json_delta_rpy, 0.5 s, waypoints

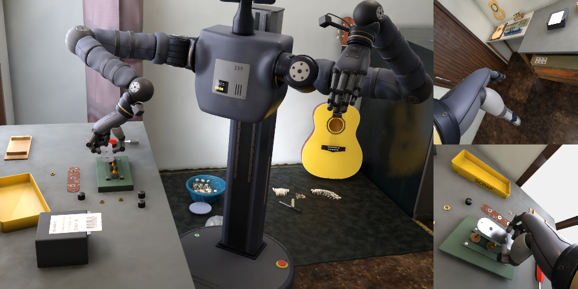R 471 -230 69, 0 0 -100, 65 -76 0, 18, tips 17 23 107, 17 69 108, 6 43 70, -10 41 63, -21 39 56. L 374 410 346, 0 0 -100, -100 0 0, 96, tips 15 12 123, 21 -106 124, 4 -106 125, -13 -107 122, -28 -104 102. Camera 1607 669 740, -83 -39 -40, -45 89 6

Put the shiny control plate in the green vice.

{"right": {"position": {"x": -1.0, "y": 24.3, "z": -10.0}, "rotation": {"roll": 0.1, "pitch": 0.1, "yaw": 0.5}, "grip": 0.03, "thumb": {"thumb_x": -0.2, "thumb_y": 3.7, "thumb_z": -1.4}, "index": {"index_x": 0.9, "index_y": -6.0, "index_z": -2.4}, "middle": {"middle_x": 0.0, "middle_y": -0.1, "middle_z": 0.5}, "ring": {"ring_x": -0.1, "ring_y": 0.1, "ring_z": 0.0}, "little": {"little_x": 0.3, "little_y": 0.0, "little_z": -0.2}}, "left": {"position": {"x": -0.2, "y": 0.5, "z": 0.0}, "rotation": {"roll": -0.1, "pitch": 0.0, "yaw": 0.2}}}
